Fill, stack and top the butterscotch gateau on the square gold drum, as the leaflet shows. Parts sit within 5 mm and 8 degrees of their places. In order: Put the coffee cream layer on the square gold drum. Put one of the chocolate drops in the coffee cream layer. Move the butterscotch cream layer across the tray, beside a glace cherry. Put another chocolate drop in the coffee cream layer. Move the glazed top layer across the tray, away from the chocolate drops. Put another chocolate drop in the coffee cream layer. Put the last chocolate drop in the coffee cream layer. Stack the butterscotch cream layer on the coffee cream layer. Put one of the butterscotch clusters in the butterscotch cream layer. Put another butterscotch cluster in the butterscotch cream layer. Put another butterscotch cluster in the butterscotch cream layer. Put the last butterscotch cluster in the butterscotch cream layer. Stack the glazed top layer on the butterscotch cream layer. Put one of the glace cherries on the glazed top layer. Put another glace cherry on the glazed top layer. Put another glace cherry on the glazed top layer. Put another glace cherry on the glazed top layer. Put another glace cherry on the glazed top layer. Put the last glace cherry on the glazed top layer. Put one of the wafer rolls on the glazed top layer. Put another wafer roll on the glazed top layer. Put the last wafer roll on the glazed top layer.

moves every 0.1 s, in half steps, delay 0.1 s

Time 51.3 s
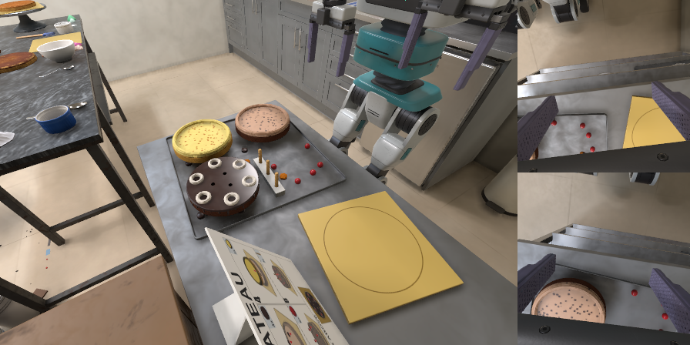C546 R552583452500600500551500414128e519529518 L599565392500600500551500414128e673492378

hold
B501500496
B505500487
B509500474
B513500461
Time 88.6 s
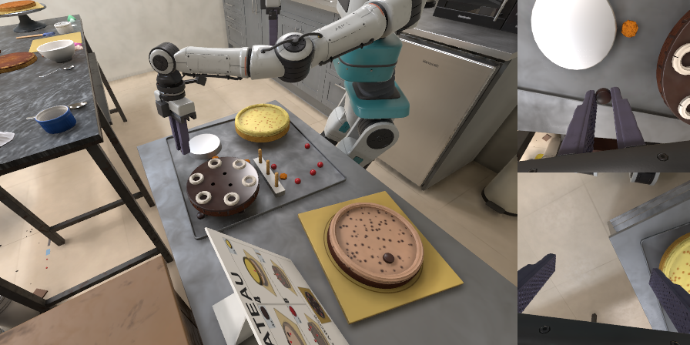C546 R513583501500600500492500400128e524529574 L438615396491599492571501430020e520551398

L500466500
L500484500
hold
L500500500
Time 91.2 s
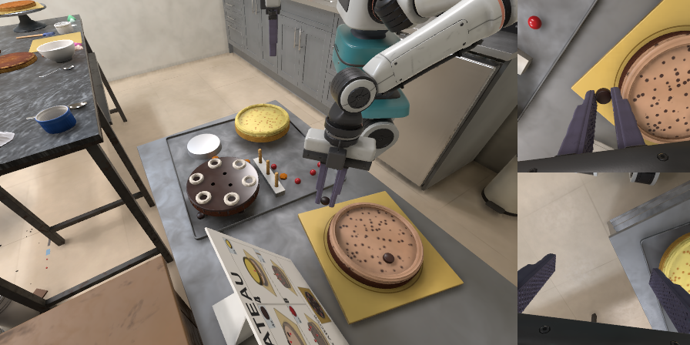C546 R513583501500600500492500400128e524529574 L543616338496599489595501469020e609507362

L579502473500492498500
L547502483500494498500
L522502491
hold
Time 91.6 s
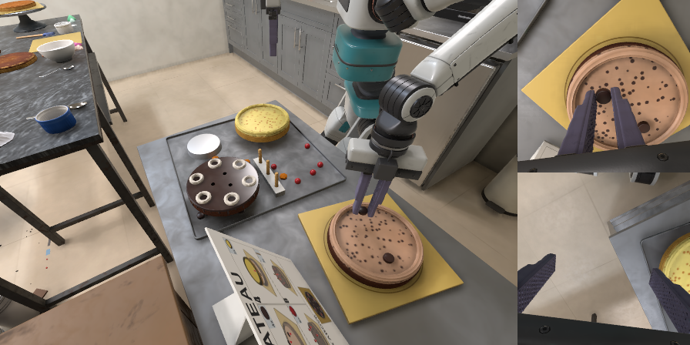C546 R513583501500600500492500400128e524529574 L558616333497599489597500475020e614504366

hold
hold
L500510500
L500522500
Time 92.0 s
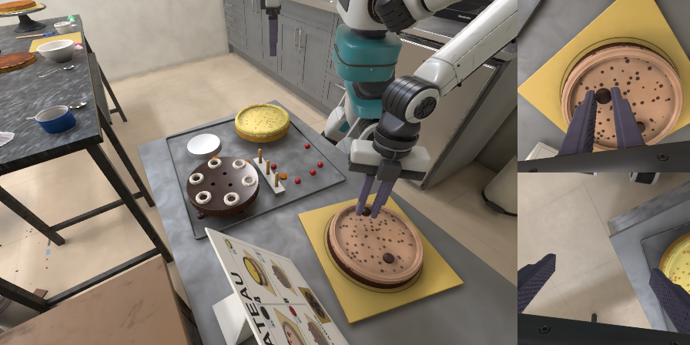C546 R513583501500600500492500400128e524529574 L559617333498599489597500475020e614504365

L498526500500500502500
L500524500
L500520500
L500518500500500500514
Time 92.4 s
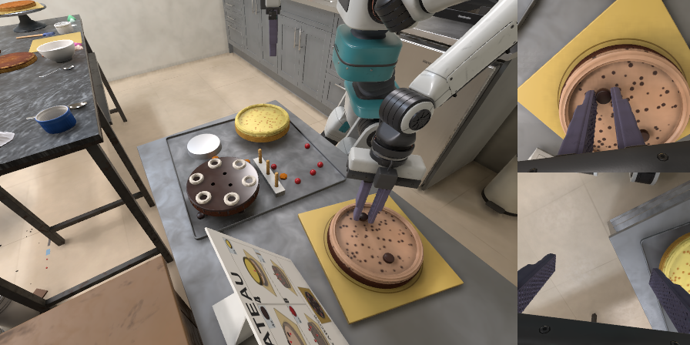C546 R513583501500600500492500400128e524529574 L558623333497599489597500475020e612506364

hold
hold
hold
hold
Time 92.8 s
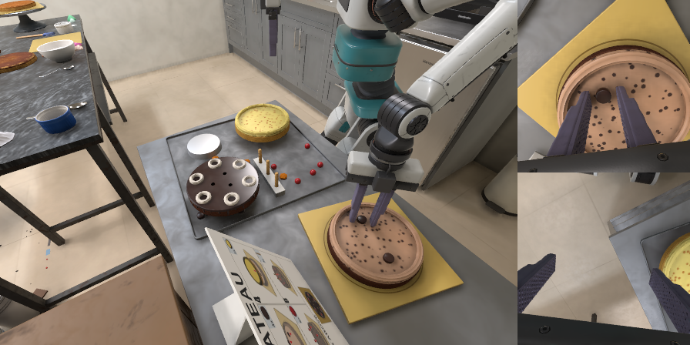C546 R513583501500600500492500400128e524529574 L558624333497599489597501475034e611507363

hold
L500486500
L493470503500500500535
L464462513500498500500
L432464526502496498500
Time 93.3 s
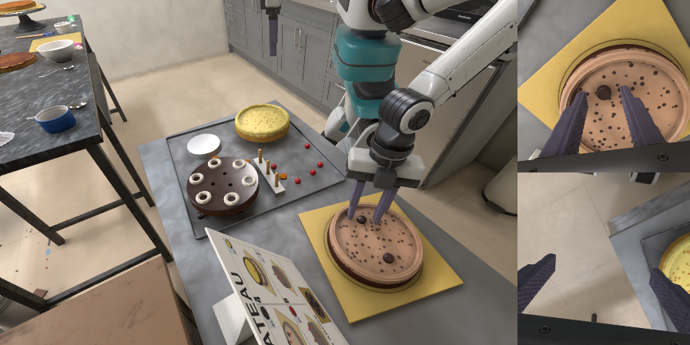C546 R513583501500600500492500400128e524529574 L557619333497599489597500475066e612505364

L406476537504496499500
L393486541504494499500e444542468
L387490542504494499500
L385490542504496501500
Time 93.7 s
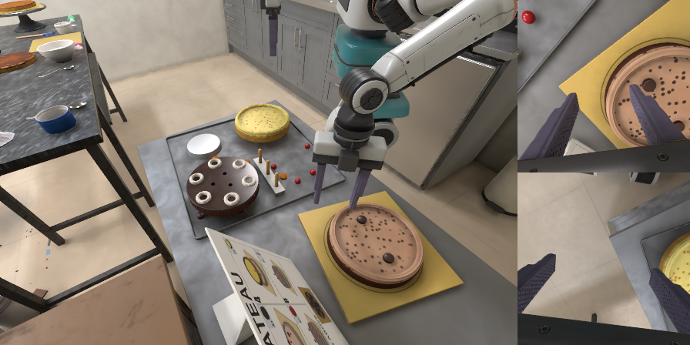C546 R513583501500600500492500400128e524529574 L535614342498600491598500479069e599513358

L387490542504494501500
L387488542504494501500
L387490542504496501500
L387490542504494501500
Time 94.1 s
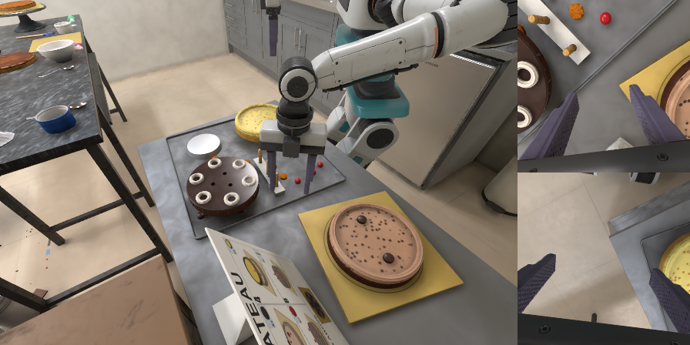C546 R513583501500600500492500400128e524529574 L510612351499600495599500483069e581532354

L387488542504494501500
L387490542504496501500
L393490541502496500500e384560550
L404490537502496500500e398530552
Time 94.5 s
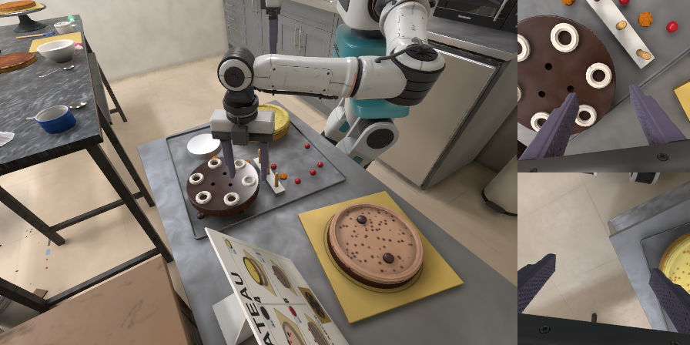C546 R513583501500600500492500400128e524529574 L485609361500600500599500487069e556552362

L430492526500498500500
L457496516
L481498505500500502500
L494500499
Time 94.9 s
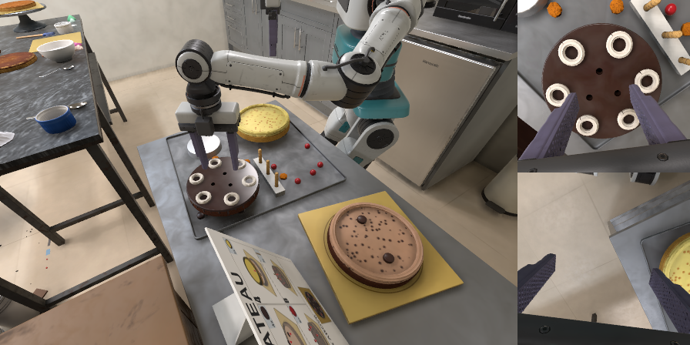C546 R513583501500600500492500400128e524529574 L472608366501600500599499489069e545554369

hold
hold
hold
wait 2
L500500498
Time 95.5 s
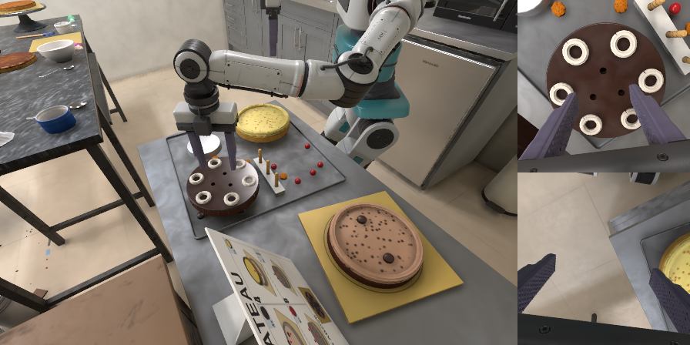C546 R513583501500600500492500400128e524529574 L471608366500600501599500489069e545554369

hold
hold
hold
L502510500
L502522498500498500500
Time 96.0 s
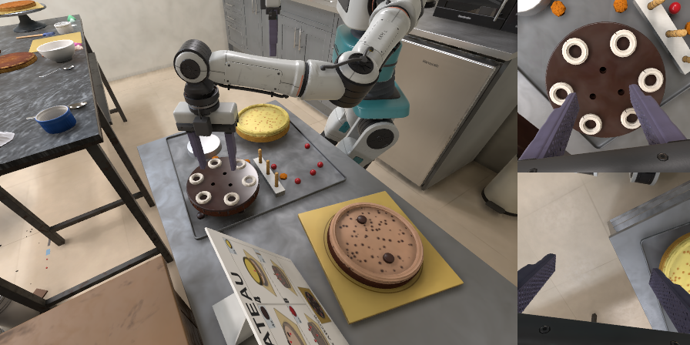C546 R513583501500600500492500400128e524529574 L471608366500600501599500489069e545554369

L502532498
L502536498
L502534498
L502530500
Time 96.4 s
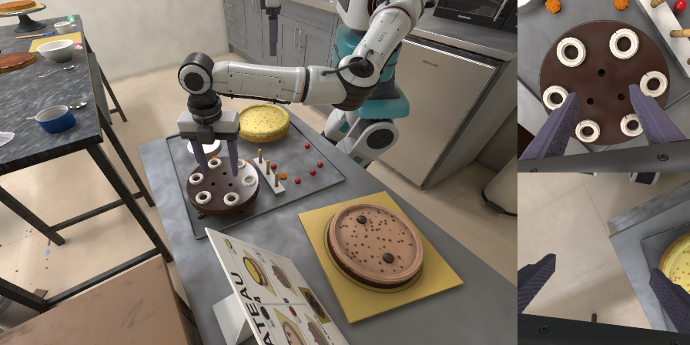C546 R513583501500600500492500400128e524529574 L472615366501600501600500490069e546556368

L500524500
L500518500498498502520
L500510500
L500504500500500500500
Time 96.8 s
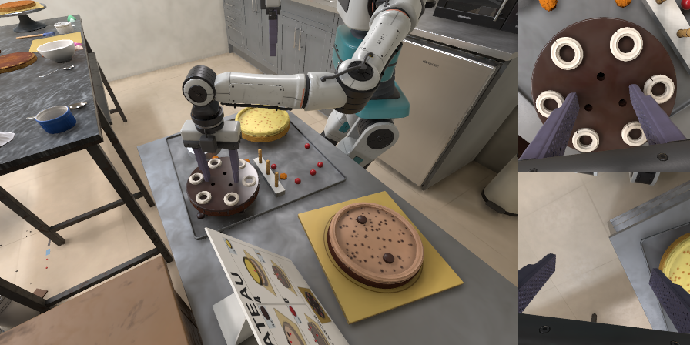C546 R513583501500600500492500400128e524529574 L472620366500600500600500491069e547558368

L500500500
hold
hold
hold
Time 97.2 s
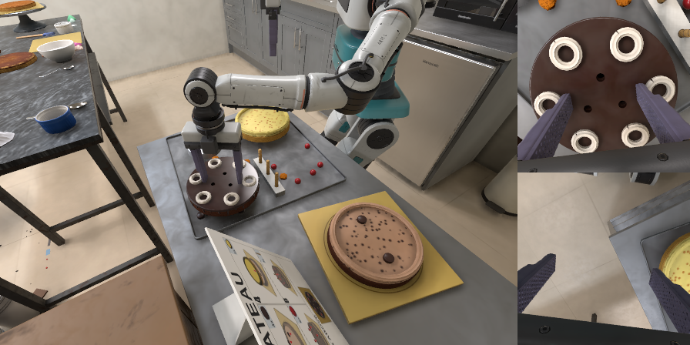C546 R513583501500600500492500400128e524529574 L472620366500600500600500491087e547558368

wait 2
L500484500
L500470500
L500460500
L500462500
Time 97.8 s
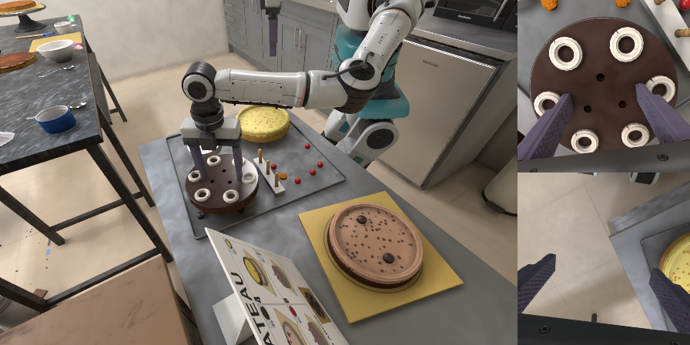C546 R513583501500600500492500400128e524529574 L472616366500600500600500491087e547556368

L498476500
hold
hold
L502498500
hold
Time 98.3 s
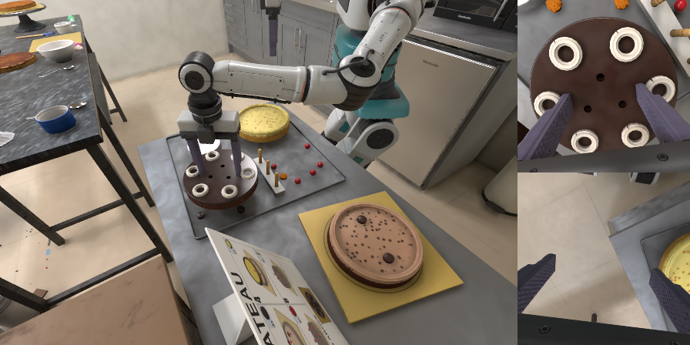C546 R513583501500600500492500400128e524529574 L472613365500600500600500491087e547555368

hold
L492496515
L481498532
L469498558
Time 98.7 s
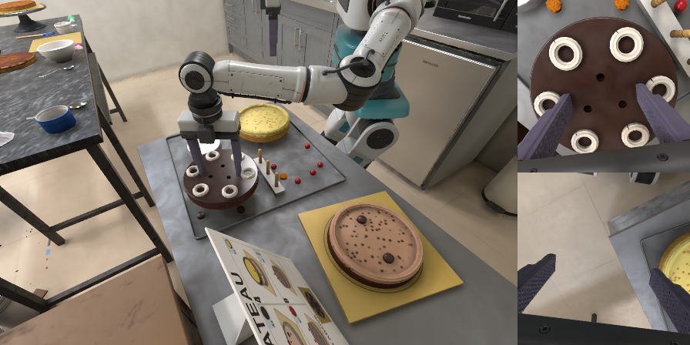C546 R513583501500600500492500400128e524529574 L470613369500600500600500491087e545556369

L458498579
L451500590502502500500
L448500592
L450500592
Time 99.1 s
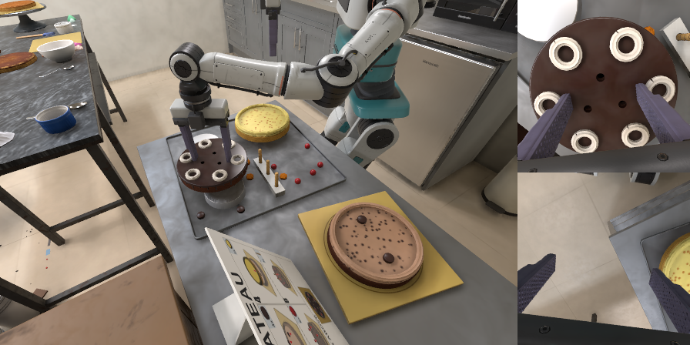C546 R513583501500600500492500400128e524529574 L460614388501600501599500490087e534558380

L450498592
L450498592
L450498594
L451500590
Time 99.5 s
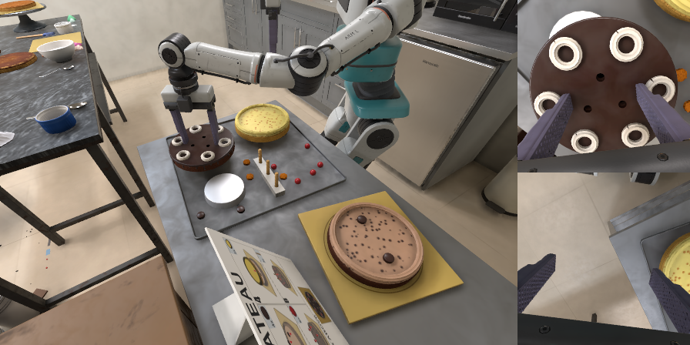C546 R513583501500600500492500400128e524529574 L449614408501600501600499490087e522556395

L453500584
L465498564
L478496539
L490496517
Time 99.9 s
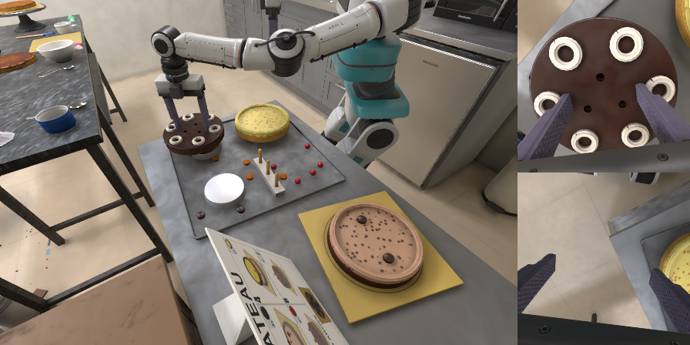C546 R513583502500600500492500400128e524529574 L441615422501600501599499490087e515552410

hold
L500498500
hold
hold
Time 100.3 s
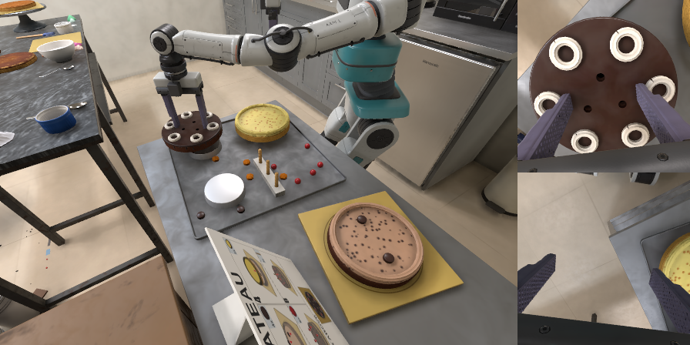C546 R513583501500600500492500400128e524529574 L441615423500600501599500490087e515552411

L500504500
L500512500
L502516500
L502514500
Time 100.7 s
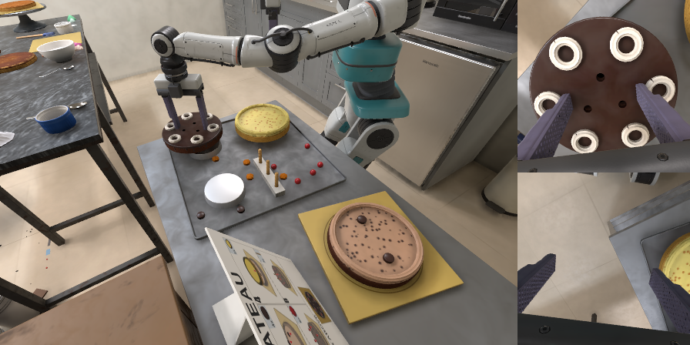C546 R513583501500600500492500400128e524529574 L441617423500600501599500490087e515553411

L500512500
L500510500
hold
hold
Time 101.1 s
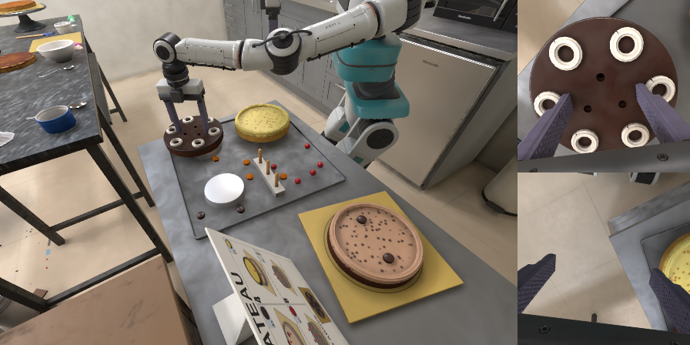C546 R513583501500600500492500400128e524529574 L441620423500600501599500490087e515554411

L500496500
hold
L500496500500500500490
L500496500500500500490
L500496500500500500490
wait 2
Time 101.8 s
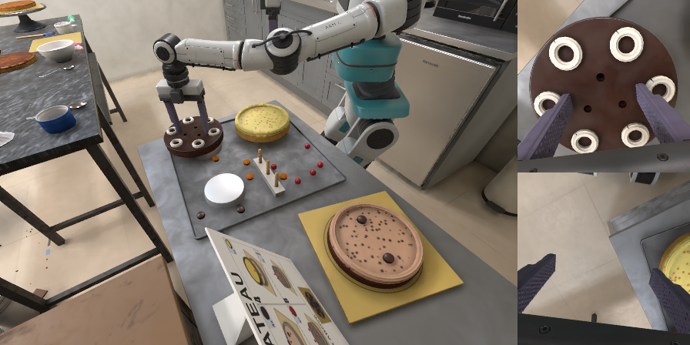C546 R513583501500600500492500400128e524529574 L441620423500600501599500490077e515554412

L502500500498500500495
hold
hold
L500502500500500500505
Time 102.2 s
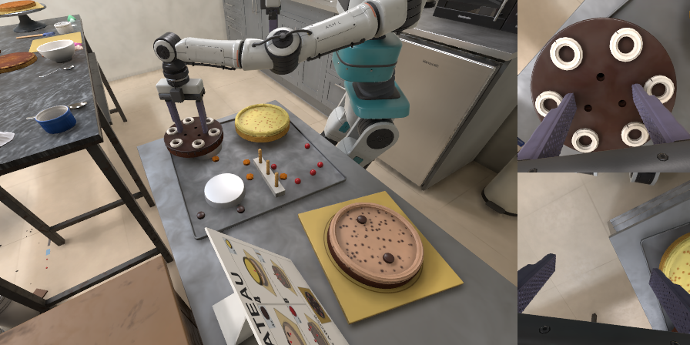C546 R513583501500600500492500400128e524529574 L441620423500600500599500490072e515554412

hold
hold
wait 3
L500486500
L503470496500498500466
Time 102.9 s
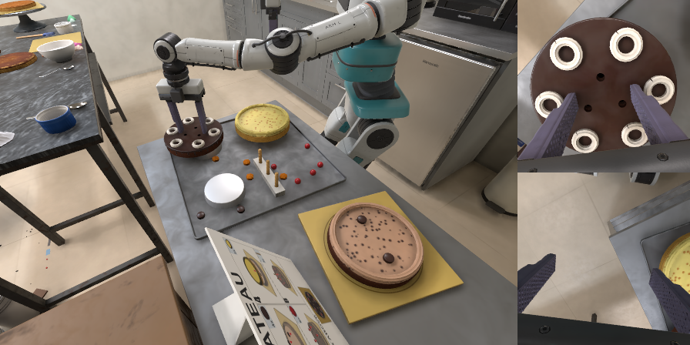C546 R513583501500600500492500400128e524529574 L441619423500600500599500490072e515554411

L513454478500494500500
L527448453500488500500e520502444
L541472427502480500500
L554502409502474498500
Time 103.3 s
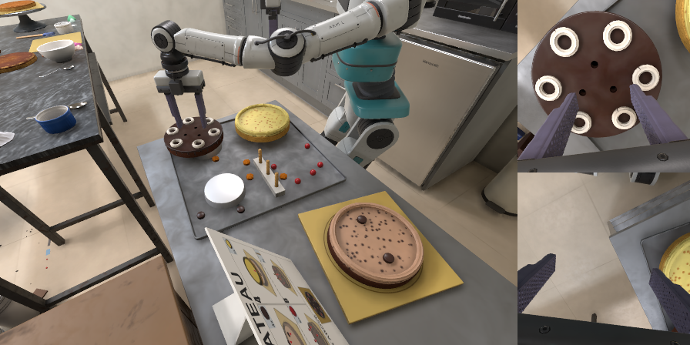C546 R513583501500600500492500400128e524529574 L445610416499600500600501497050e520555399

L559516401500472498500
L559518401500472498500
L559518399500472498500
L557516401500472500500
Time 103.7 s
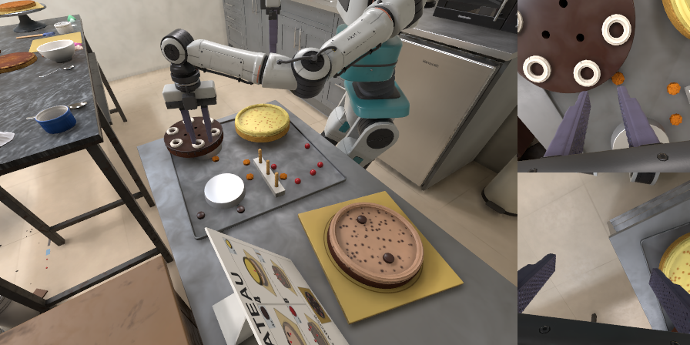C546 R513583501500600500492500400128e524529574 L459614391500600500598500521038e533559381

L557516401500472500500
L559516401500472498500
L557516401502472498500
L556516403500472498500
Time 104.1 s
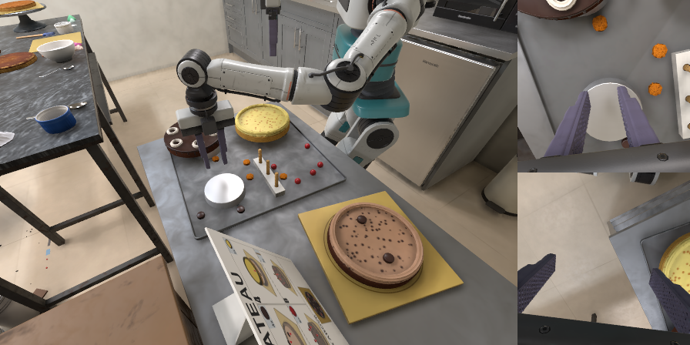C546 R513583501500600500492500400128e524529574 L470617372500600501592500539038e547558369

L554514409500474500500
L546512420500478500500
L535508440500484500500
L521506465500490500500
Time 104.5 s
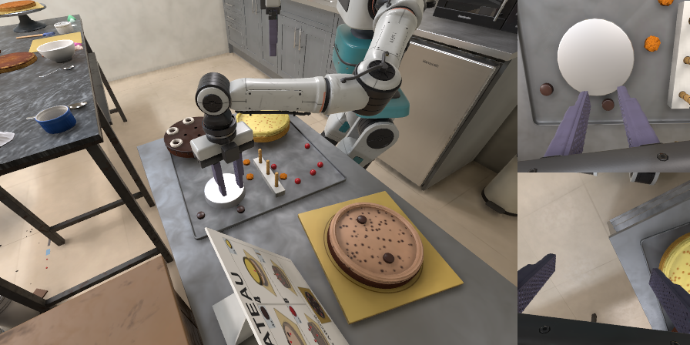C546 R513583501500600500492500400128e524529574 L481620353499600501583500556038e557555362

L509502483
hold
L500500500
hold
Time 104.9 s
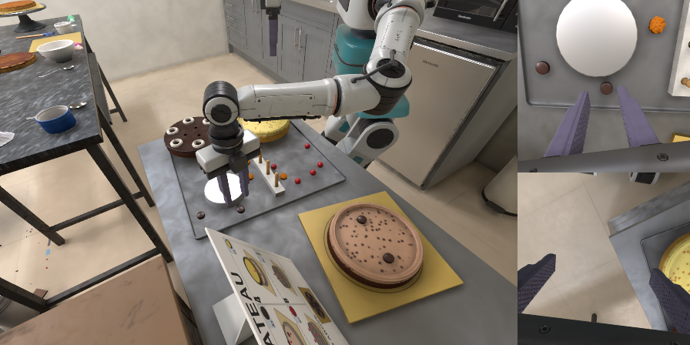C546 R513583501500600500492500400128e524529574 L483620349499600501581500558038e558555362

L500502500
L502510500
L504522501
L506532499498500498500
L506538499
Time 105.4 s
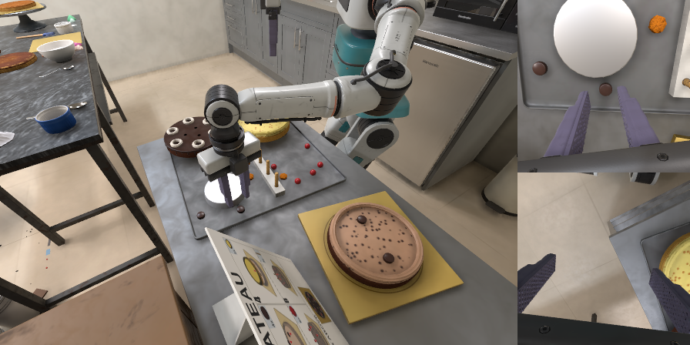C546 R513583501500600500492500400128e524529574 L484624349500600500581500558038e558556362

L504536501e501518504
L502530500
L500524500
L500518500
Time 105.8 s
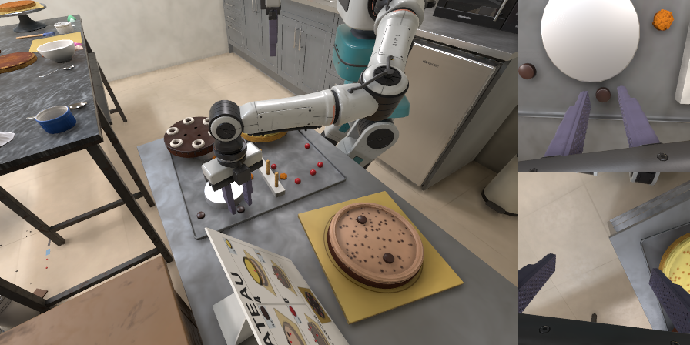C546 R513583501500600500492500400128e524529574 L485631349500600500581500558038e558559363

L500510500
hold
L500500500
L500500500500500500480
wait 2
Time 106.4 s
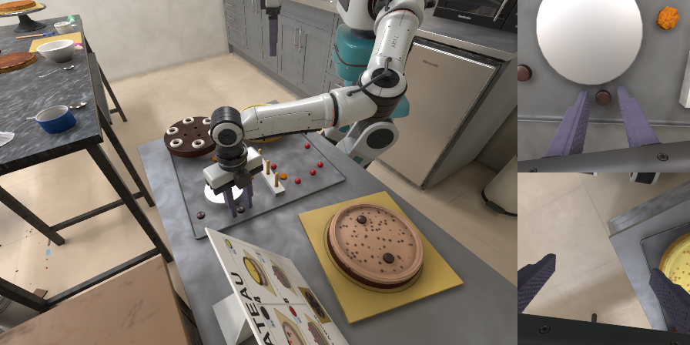C546 R513583501500600500492500400128e524529574 L485633349500600500581500558038e558559363

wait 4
L500500500500500500496
hold
hold
L500490500
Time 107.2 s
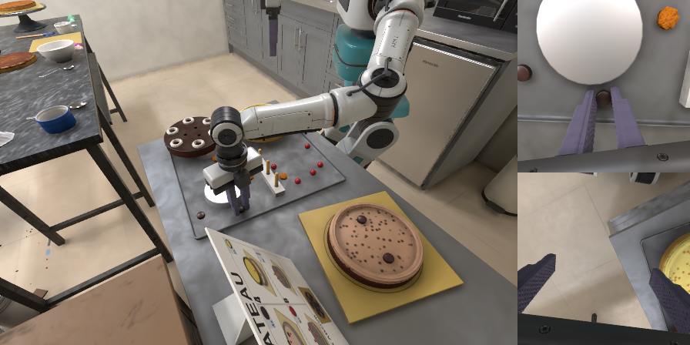C546 R513583501500600500492500400128e524529574 L485633349500600500581500558020e558559363

L500476500
L500458500
L500446500
L500454500
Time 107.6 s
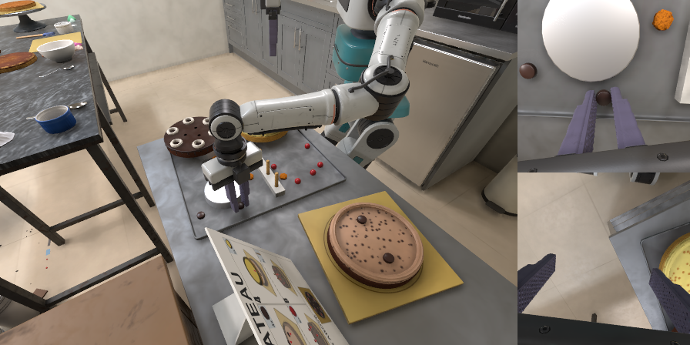C546 R513583501500600500492500400128e524529574 L484626349500600500581500558020e558556362

L500470500
L500486498
hold
hold
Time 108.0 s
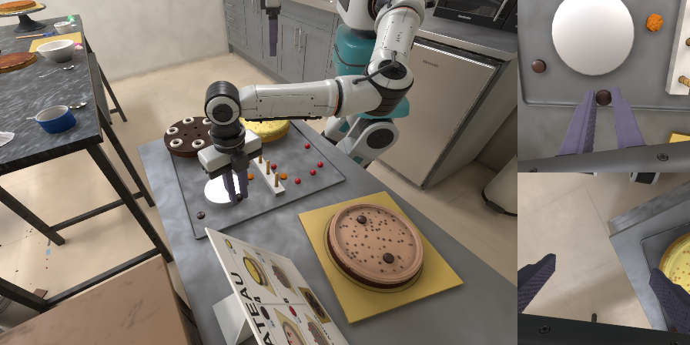C546 R513583501500600500492500400128e524529574 L484620349500600500581500558020e558555362

hold
L514500498500496500500
L531500492500492500500
L557498484502484500500
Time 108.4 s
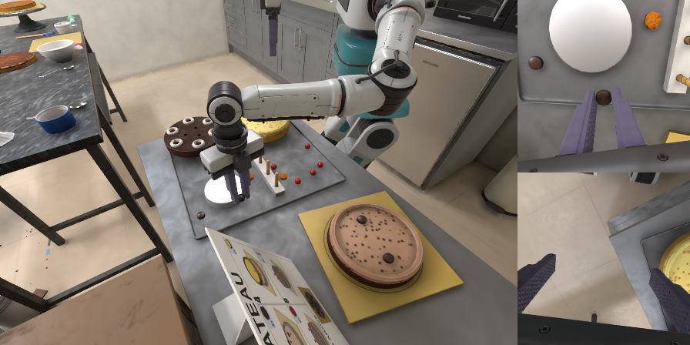C546 R513583501500600500492500400128e524529574 L488620348500600500580500560020e562553360

L582496477502478500500
L599494474502474500500
L609494473502470500500
L611494472502468500500e566362503
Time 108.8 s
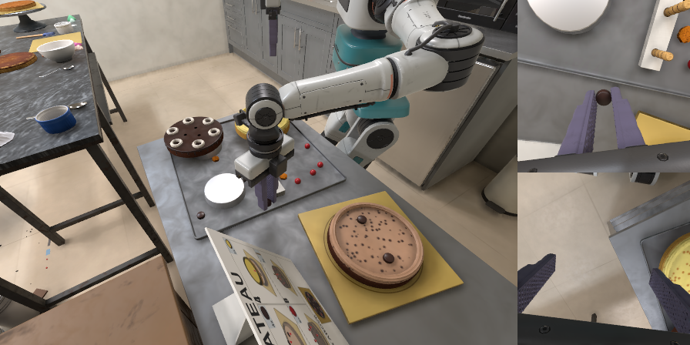C546 R513583501500600500492500400128e524529574 L512619342500600500564500577020e580531354

L611494472502468500500e561390515
L613496470502468500500
L613496470500468498500
L611494470500468498500
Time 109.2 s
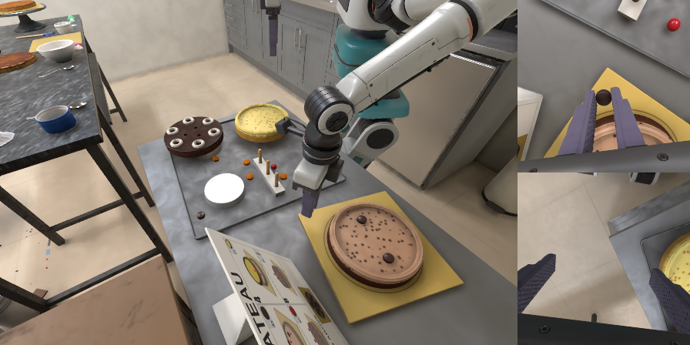C546 R513583501500600500492500400128e524529574 L534618336499600500546500589020e593510358

L611496470502470498500
L611496470502470500500
L609496471500470500500
L603496472500472498500
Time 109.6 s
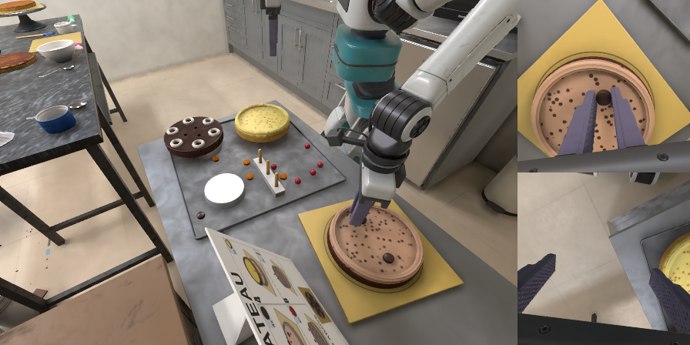C546 R513583501500600500492500400128e524529574 L558618329499600500523500597020e604501364

L591496475500474498500
L565496481500482498500
L540498490500490498500
L519500497
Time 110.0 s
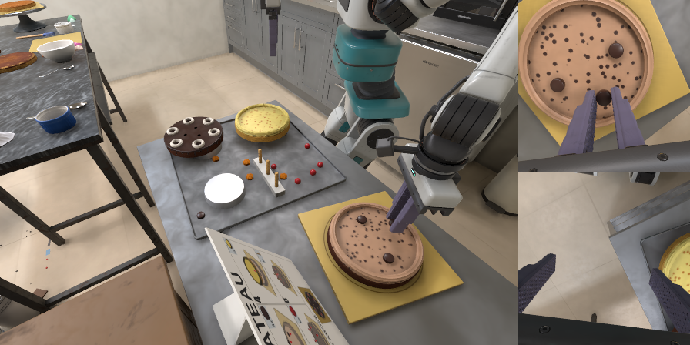C546 R513583501500600500492500400128e524529574 L574617325499600501509499600020e610499367

L504500499498498500500
hold
hold
L500510500
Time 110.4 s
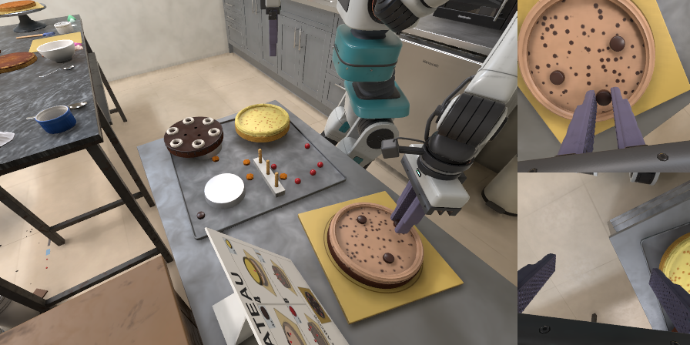C546 R513583501500600500492500400128e524529574 L574617325499600500508500600020e610499367

L500522500502500498500
L498526498
L498524498
L500520500
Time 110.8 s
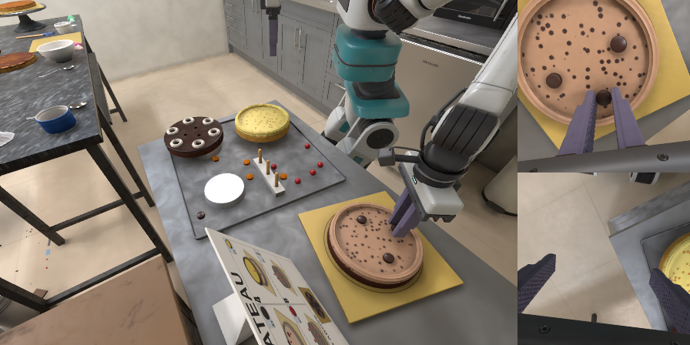C546 R513583501500600500492500400128e524529574 L574622324500600501508499600020e608502365

L500516502498500500514
L500508500
L500502500500500500500
hold
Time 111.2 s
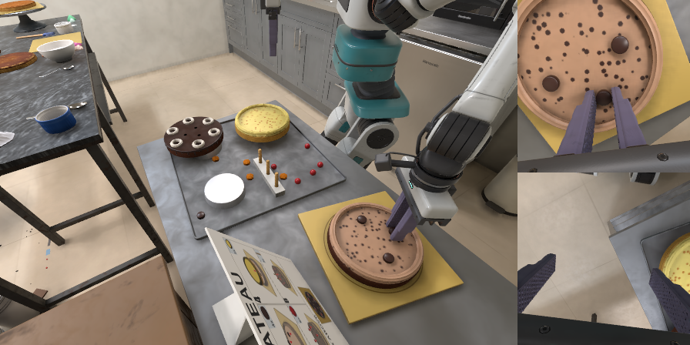C546 R513583501500600500492500400128e524529574 L574624325500600500508500600034e607502364

hold
hold
L500486500
L494472501500500500503
L465468505500496502500e497488506
